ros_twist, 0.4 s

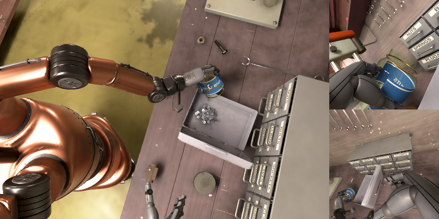R 341 -362 384, 63 64 -44, 48 -77 -42, 81, tips 13 -10 103, 18 89 104, 3 90 105, -11 90 102. L 683 -157 119, 62 -32 -71, -75 0 -66, 73, tips 13 5 105, 17 -80 105, 3 -80 106, -10 -81 102. Camera 389 -297 1015, 10 16 -98, 82 -57 -1

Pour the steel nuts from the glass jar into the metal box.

right_twist: {linear: {x: 0.000, y: 0.000, z: 0.000}, angular: {x: 0.00, y: 0.00, z: 0.00}}
right_gripper: {position: 0.081}
right_thumb: {thumb_x: 0.000, thumb_y: 0.000, thumb_z: 0.000}
right_index: {index_x: 0.000, index_y: 0.000, index_z: 0.000}
right_middle: {middle_x: 0.000, middle_y: 0.000, middle_z: 0.000}
right_ring: {ring_x: 0.000, ring_y: 0.000, ring_z: 0.000}
left_twist: {linear: {x: 0.016, y: 0.022, z: 0.000}, angular: {x: -0.62, y: 0.18, z: 0.32}}
left_gripper: {position: 0.058}
left_thumb: {thumb_x: 0.000, thumb_y: 0.000, thumb_z: 0.000}
left_index: {index_x: 0.000, index_y: 0.000, index_z: 0.000}
left_middle: {middle_x: 0.000, middle_y: 0.000, middle_z: 0.000}
left_ring: {ring_x: 0.000, ring_y: 0.000, ring_z: 0.000}
